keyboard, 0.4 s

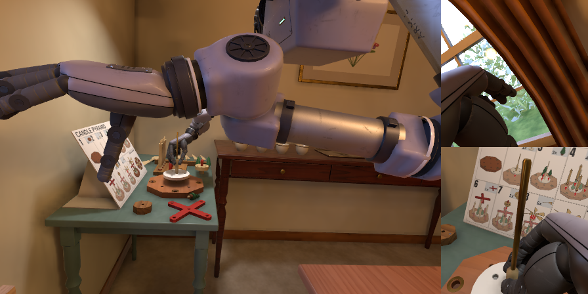R -169 287 1014, 7 88 -48, -99 0 -15, 7, tips 15 34 124, 21 56 126, 5 58 125, -12 43 56, -28 40 51. L -175 64 261, -61 79 -1, 76 58 29, 96, tips 15 12 123, 26 -105 124, 5 -106 125, -16 -106 122, -40 -102 103. Base. Camera 406, 2 20 98, 100 -7 0

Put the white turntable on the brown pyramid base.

R> f9 x7
